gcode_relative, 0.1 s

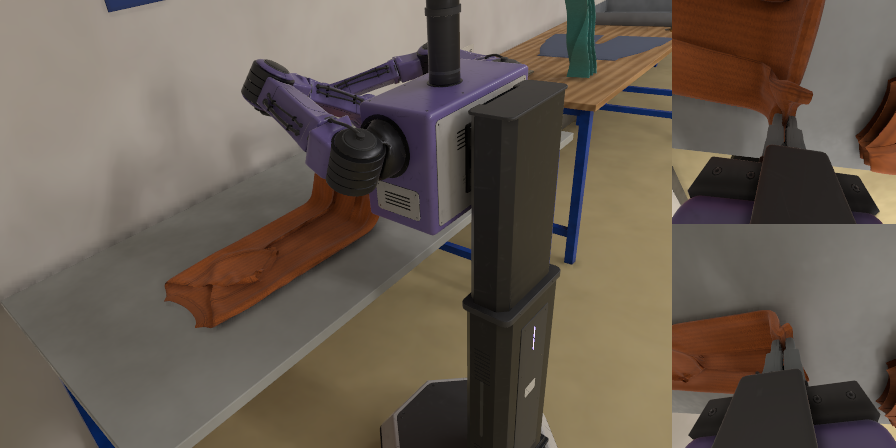R 566 -85 914, 0 16 -99, 1 -99 -16, 7. L 359 -86 915, 0 0 -100, 0 -100 0, 8. Base. Camera -564 836 1557, 67 -55 -50, -69 -71 -13

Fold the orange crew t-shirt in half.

T1 G91 G1 X-0.1 Y8.5 Z9.8 A1.3 B0.0 C0.0 S5.8
T2 G91 G1 X-0.2 Y8.6 Z9.9 A0.0 B0.0 C0.0 S5.7
